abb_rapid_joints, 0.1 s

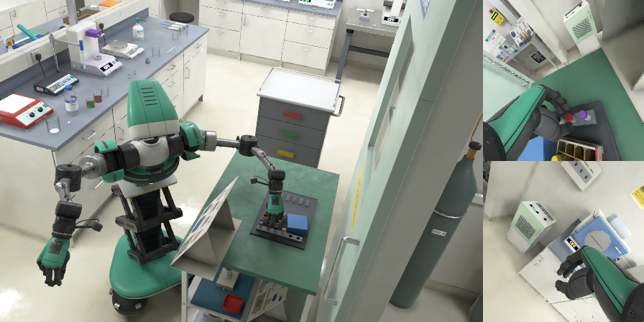R joints 136 46 -113 42 77 -73 31, 664 -553 282, 4 -14 -99, 77 -63 12, 10, tips 15 33 124, 21 57 126, 4 59 126, -10 43 56, -22 41 51. L joints 87 67 -65 86 93 -64 -16, 607 344 70, 0 -1 -100, -85 52 0, 23, tips 15 -28 124, 24 -65 125, 6 -66 125, -10 -40 66, -22 -39 60. Torso joints 176. Base. Camera 1619 -601 1386, -65 48 -58, 54 84 9
T_ROB_R: MoveAbsJ [136.2,45.6,-113.2,42.2,77.0,-73.2,31.4], vmax, fine, tool0;
T_ROB_R: g_MoveTo 9.6;
T_ROB_R: Set_thumb [14.9,33.0,124.4];
T_ROB_R: Set_index [21.2,56.7,125.6];
T_ROB_R: Set_middle [4.2,58.5,125.6];
T_ROB_R: Set_ring [-10.2,42.8,55.9];
T_ROB_R: Set_little [-21.8,41.4,50.7];
T_ROB_L: MoveAbsJ [86.7,66.8,-65.2,85.6,93.3,-64.2,-16.2], vmax, fine, tool0;
T_ROB_L: g_MoveTo 22.9;
T_ROB_L: Set_thumb [14.7,-27.6,124.3];
T_ROB_L: Set_index [23.8,-65.4,125.3];
T_ROB_L: Set_middle [6.4,-65.6,125.5];
T_ROB_L: Set_ring [-9.6,-40.3,65.9];
T_ROB_L: Set_little [-21.5,-39.5,59.5];
Set_torso [176.4];
Set_base [0.0,0.0,0.0];

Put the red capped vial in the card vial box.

T_ROB_R: g_MoveTo 9.4;
T_ROB_R: Set_thumb [14.8,33.1,124.3];
T_ROB_R: Set_index [21.2,56.6,125.6];
T_ROB_R: Set_middle [5.0,58.7,125.7];
T_ROB_R: Set_ring [-10.5,42.3,55.7];
T_ROB_R: Set_little [-21.4,41.5,50.6];
T_ROB_L: MoveAbsJ [85.3,67.1,-65.4,85.7,93.2,-62.7,-16.3], vmax, fine, tool0;
T_ROB_L: Set_thumb [14.8,-27.3,124.3];
T_ROB_L: Set_middle [6.7,-65.5,125.7];
T_ROB_L: Set_little [-21.5,-39.5,59.2];
